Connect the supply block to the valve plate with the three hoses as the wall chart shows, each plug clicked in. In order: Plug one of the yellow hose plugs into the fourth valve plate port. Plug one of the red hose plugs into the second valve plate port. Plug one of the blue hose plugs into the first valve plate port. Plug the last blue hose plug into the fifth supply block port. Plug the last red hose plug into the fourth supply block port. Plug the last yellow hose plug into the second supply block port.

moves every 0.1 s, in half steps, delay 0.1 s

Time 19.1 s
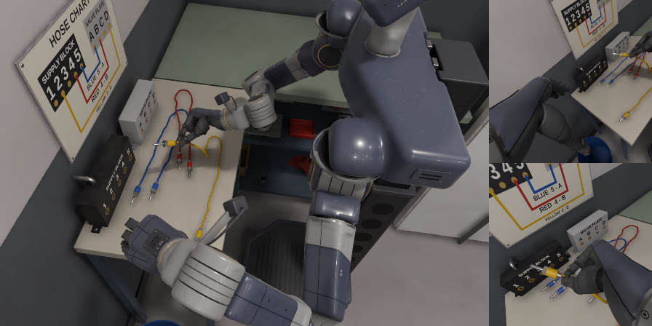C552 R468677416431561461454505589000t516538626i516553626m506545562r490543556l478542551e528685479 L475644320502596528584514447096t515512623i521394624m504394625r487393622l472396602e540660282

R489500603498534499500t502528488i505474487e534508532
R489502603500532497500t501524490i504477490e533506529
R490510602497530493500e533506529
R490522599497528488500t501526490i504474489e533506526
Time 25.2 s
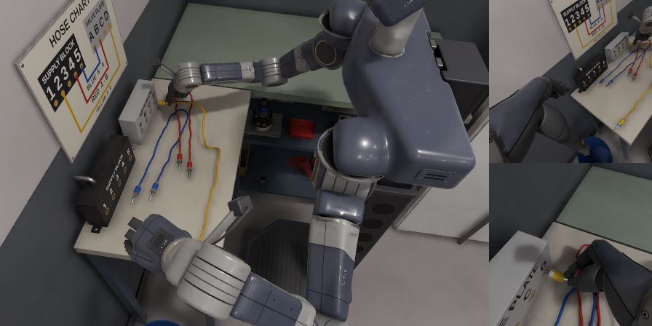C552 R446711487453588493511514598000t504541624i517549625m506544567r490542560l478540554e535681493 L477644320501596528584514447096t515512623i521394624m504394625r487393622l472396602e540660282

R456510503t513529489i505475487
Ri505474486r500500499
R474510498t514531488i506474486l501501499
Rt514532487i506473485m500500499
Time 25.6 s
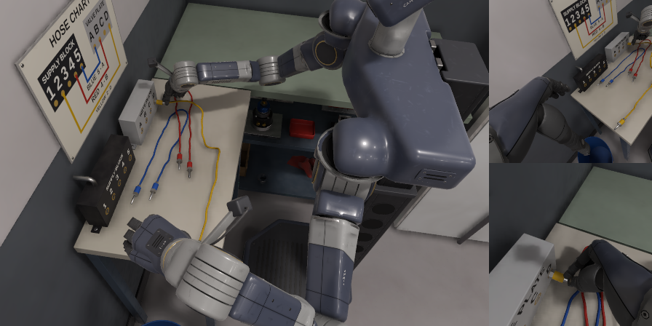C552 R443711487453588493511514598000t504542624i517548625m506544567r490542559l478540554e534680492 L476644320501596528584514447096t515512623i521394624m504394625r487393622l472396602e540660282

Rt514533486i506472484
R478512499t514534486i506471483r500500499
R495510496t514535485i506470482m500500499
R512508494t515535484i507469481l500500499e521510505
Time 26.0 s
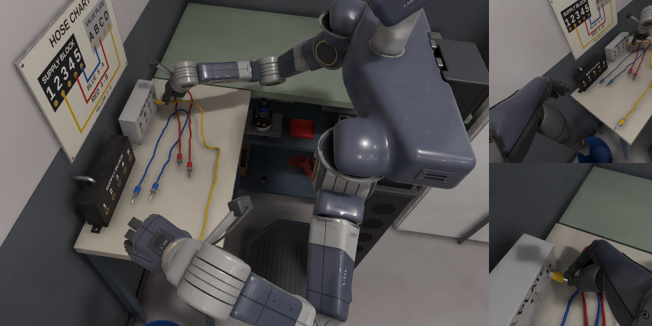C552 R444711487452587493511514598000t504542624i517548625m506544566r490542558l479541553e535681492 L476644320501596528584514447096t515512623i521394624m504394625r487393622l472396602e540660282

R514508495i506470482m500500498r500501499
Rt511529487i503486491m500500499
Rt511527488
Rt511528487i503487491
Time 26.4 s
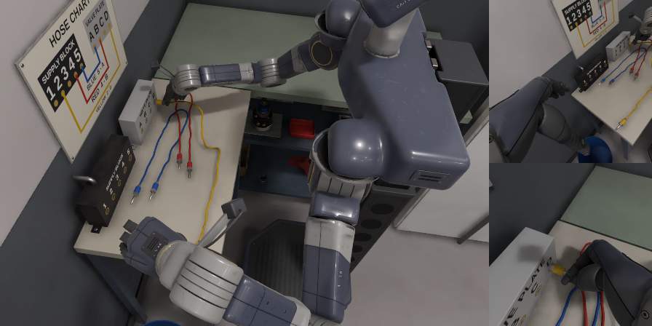C552 R444711484451587492509514599000t507548623i520535619m506545566r490543558l479541552e536682493 L475644319502596528584514448096t515512623i521394624m504394625r487393622l472396602e540660282

Rt511530486i503484489
Rt512531485i504484488
R506504509501502498500t512533484i504483488m500499499
Rt512534483i504483488
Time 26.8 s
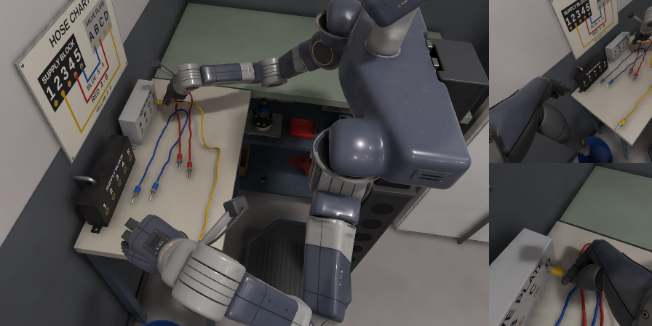C552 R445711485451587492509514599000t507548623i520533618m506545566r490543558l479541552e537682493 L475644320501596528584514447096t515512623i521394624m504394625r487393622l472396602e540660282

Rt512535482i504483487m500499498
Rt512535481i504481485r499500499l500501499
Rt513536480
Rt513537480i504483486m500499498 L502498504
Rt513537479i504483486
Rt513537479m500499498r500501499
hold
Rt513537479
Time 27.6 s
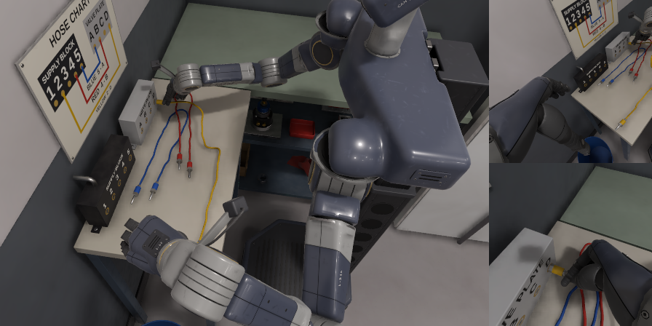C552 R444711484451587492509514599000t507549623i520530616m506546565r490543556l478542551e537682493 L475644320501596528584514447096t515512623i521394624m504394625r487393622l472396602e540660282

hold
hold
hold
Ri504483486
hold
hold
hold
hold
hold
hold
hold
R506506512
hold
hold
hold
hold
hold
hold
hold
hold
hold
hold
hold
hold
hold
hold
hold
hold
hold
hold
hold
hold
hold
hold
hold
hold
hold
hold
Ri504484487
hold
hold
Ri504483486
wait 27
Ri504484487
hold
hold
hold
hold
Rm500499499
hold
hold
Ri504483486
hold
hold
hold
hold
hold
hold
hold
hold
hold
hold
Ri504484487
hold
hold
hold
hold
hold
hold
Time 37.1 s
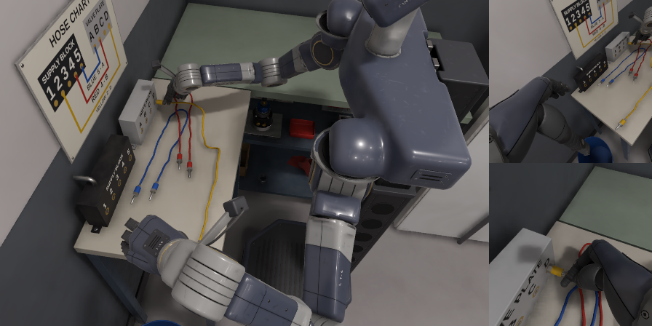C552 R445711485452587492509514599000t506553621i521528614m506548565r490543556l478542551e537682493 L475644320501596528584514447096t515512623i521394624m504394625r487393622l472396602e540660282

hold
hold
hold
hold
hold
hold
hold
Ri503486488
hold
hold
Ri503487489
hold
hold
hold
hold
hold
hold
hold
hold
hold
hold
hold
hold
Rt514533481
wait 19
Ri503488490
hold
hold
hold
hold
hold
hold
hold
hold
Ri503487489
hold
hold
hold
hold
hold
hold
hold
hold
hold
hold
hold
hold
hold
hold
hold
hold
Rt513527485i502491493m500498500
Rt511508496i498508504m500496504r500500503l501499503
Rt508485502i496523509m500495508r501496506l501497505
Rt508480503i497532510m501497507r500497508l500498504
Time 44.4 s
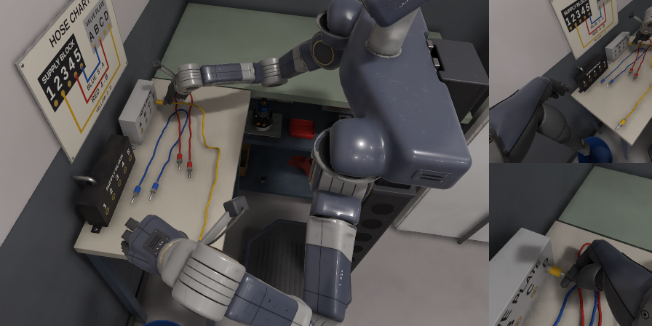C552 R445712485452587492509514599000t506553620i519530615m506546565r490543558l478541553e537682493 L475644320501596528584514447096t515512623i521394624m504394625r487393622l472396602e540660282

Rt510475504i498527509
Rt511479503i498519504m500500503r500501503l500500502
R500504503t507488501i497512502r500500502
Rt501500500i498505500l501500502
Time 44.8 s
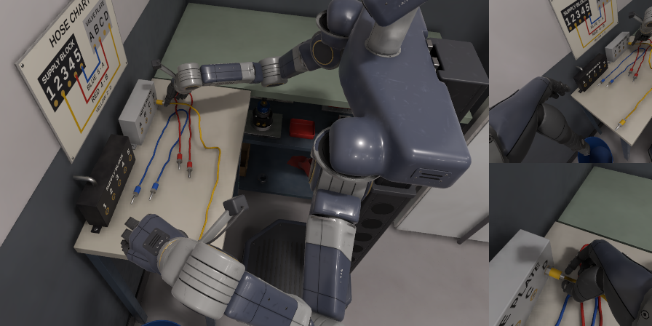C552 R445712486452587492510514599012t516526624i517562625m506544573r490541565l478539557e537682493 L474644320502596527584514447096t515512623i521394624m504394625r487393622l472396602e540660282

R507494500t498505500i498501500
R510490500i500499500l500500502
R512478501
R514460498l500500501
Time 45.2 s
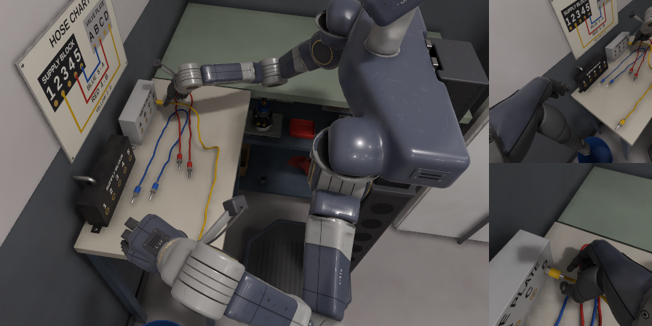C552 R446711486452587493510514599010t515529624i515564625m506544574r490540566l478539559e537682493 L475644320501596528584514447096t515512623i521394624m504394625r487393622l472396602e540660282

R516452495500494500500
R517454490502486501500
R516466485502480501500
R512486479503472500500e518498516
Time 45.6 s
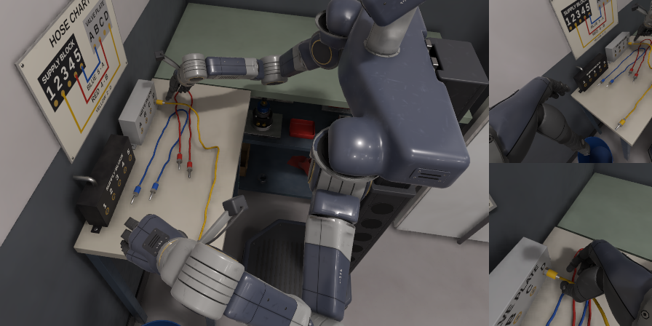C552 R449701484452587490503513599009t515529624i516564625m506544574r490540566l478539559e539681495 L475644320502596528584514447096t515512623i521394624m504394625r487393622l472396602e540660282

R509498477503466500500e525500516
R509500477502464501500e528504513
R510500475502464501500e529506511
R509500474502464501500e527504510
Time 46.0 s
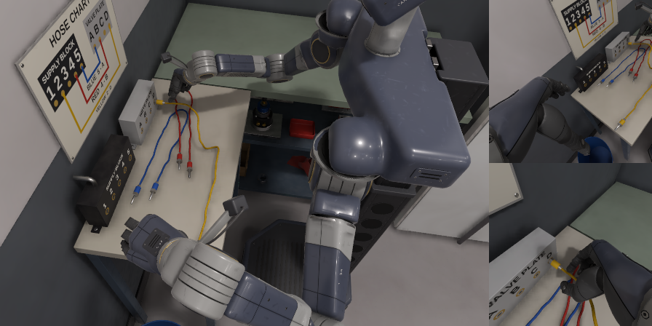C552 R451700478456587479477511597009t515529624i516564625m506544574r490540566l478539559e545682498 L475644320502596528584514447096t515512623i521394624m504394625r487393622l472396602e540660282

R509500474503464502500e527502510
R510500475502464504500e527502510
R509500474500464503500
R509498474502464501500
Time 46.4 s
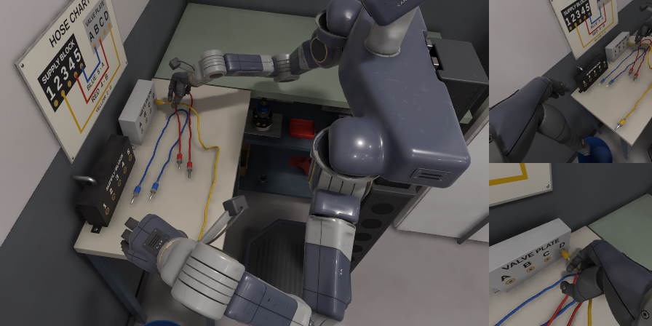C552 R453700472461587470451509587009t515529624i516564625m506544574r490540566l478539559e551682500 L475644320501596528584514447096t515512623i521394624m504394625r487393622l472396602e540660282

R509498474502464501500
R508498476500464503500
R508500476500464503500e517488517
R509500474500464503500
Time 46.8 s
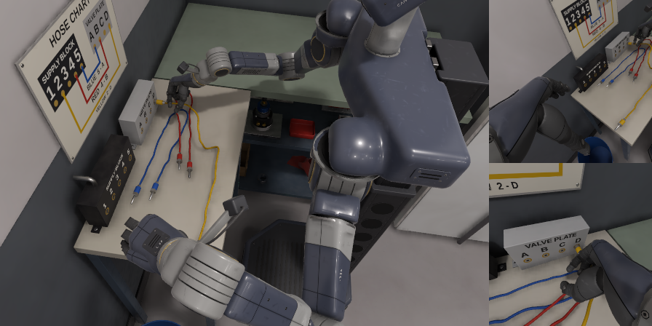C552 R454700465470587461429507570009t515529624i516564625m506544574r490540566l478539559e555681503 L475644320502596528584514447096t515512623i521394624m504394625r487393622l472396602e540660282

R509498474500464503500
R509498474500464503500
R508500476500464503500
R509500474500464503500e501480518
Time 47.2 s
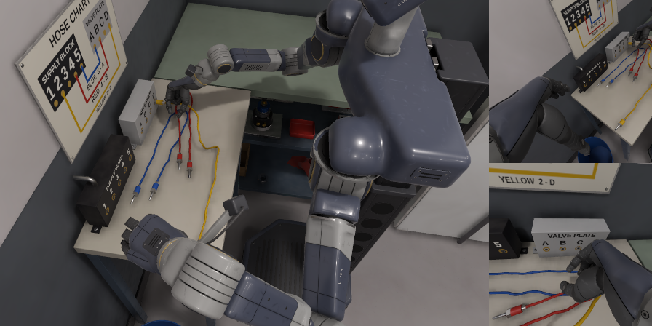C552 R456700459480587455412505547009t515529624i516564625m506544574r490540566l478539559e556678506 L475644320501596528584514447096t515512623i521394624m504394625r487393622l472396602e540660282

R509502474500464503500e499480519
R507504473499464504500e497482515
R507506473499464504500
R509508474500464503500
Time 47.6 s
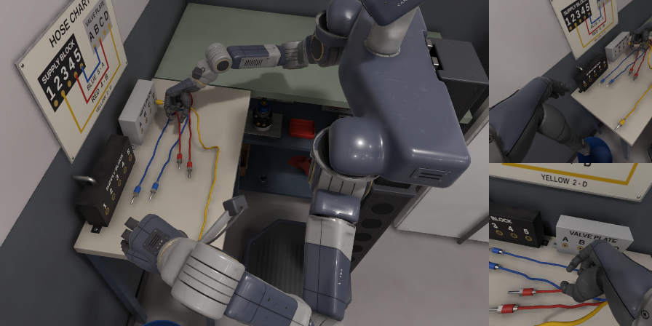C552 R458701453492587451402502521009t515529624i516564625m506544574r490540566l478539559e556674510 L475644320501596528584514447096t515512623i521394624m504394625r487393622l472396602e540660282

R508514476499468502500
R506520477498472503500
R506522485500480503500
R504524491500488500500
